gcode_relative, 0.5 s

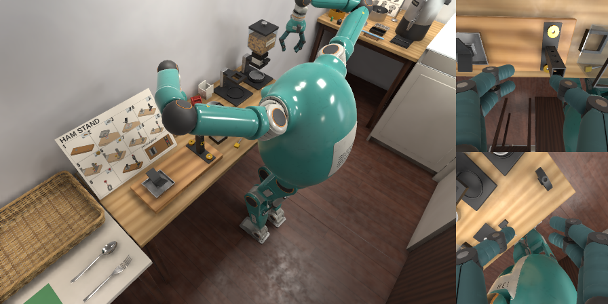R 278 -299 320, 1 1 -100, -63 -77 -2, 44, tips 0 -31 145, 12 30 147, -12 30 147. L 326 356 237, -17 -1 -99, -1 -100 1, 44, tips 0 31 145, 12 -30 147, -12 -30 147. Base. Camera -326 826 1059, 40 -47 -79, -73 -69 4

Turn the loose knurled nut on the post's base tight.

T1 G91 G1 X0.0 Y0.0 Z0.0 A0.0 B0.0 C0.0 S43.6
T2 G91 G1 X0.0 Y0.0 Z0.0 A0.0 B0.0 C0.0 S43.9
M100 (base) 20.6 -47.2 -0.1
